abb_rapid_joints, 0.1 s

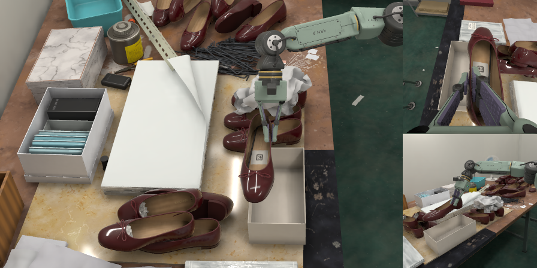R joints 41 112 -98 65 -31 77 -74, 849 74 212, 1 63 -78, 100 4 5, 6. Torso joints 588. Camera 807 1380 1465, 13 -72 -68, -99 -8 -9
MoveAbsJ [40.8,111.7,-97.7,65.1,-31.1,76.8,-73.6], vmax, fine, tool0;
g_MoveTo 6.4;
Set_torso [587.6];

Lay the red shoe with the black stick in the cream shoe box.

MoveAbsJ [42.7,110.6,-94.8,69.8,-36.1,79.0,-77.1], vmax, fine, tool0;
g_MoveTo 0.0;
